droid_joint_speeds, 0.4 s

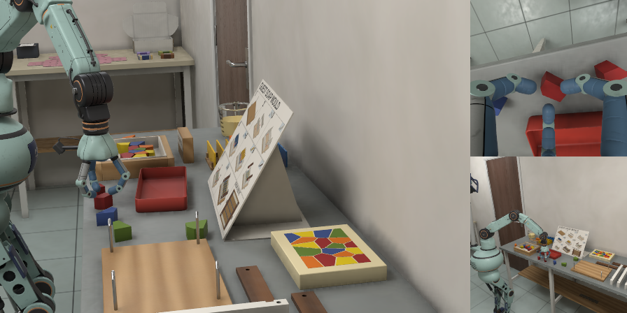R joints 64 53 78 6 47 -113, 254 -544 35, -1 0 -100, 71 71 0, 35, tips 0 -26 133, 22 13 133, -22 13 133. Torso joints 308. Base. Camera 185 -2310 586, 21 94 -26, 97 -23 -3

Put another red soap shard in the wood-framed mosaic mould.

[0.00, 0.03, -0.01, 0.01, -0.03, 0.00, 0.75, 0.000, 0.000, 0.000, 0.000, 0.000, 0.000, 0.000, 0.000, 0.000, 0.000, 0.000, 0.000, 0.000]
